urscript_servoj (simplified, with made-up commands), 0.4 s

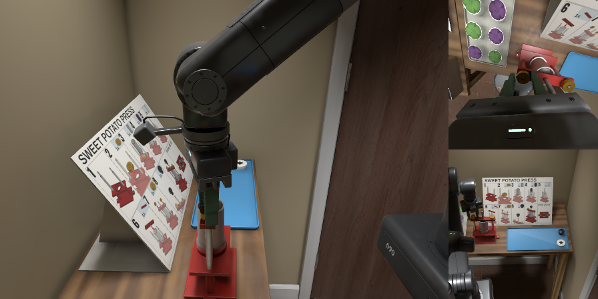R joints -1 35 94 0 51 169, 518 -53 195, 0 0 -100, 22 -97 0, 34. Torso joints 482. Base. Camera 512 359 498, -4 -90 -43, -100 5 0
servoj([-0.0259, 0.6126, 1.6335, 0.0000, 0.8965, 2.9428])
rq_move(176)
set_torso([0.482])
set_base([0.000, 0.000, 0.0000])

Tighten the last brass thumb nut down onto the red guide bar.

servoj([-0.0270, 0.6126, 1.6316, -0.0003, 0.9002, 2.7956])
rq_move(162)
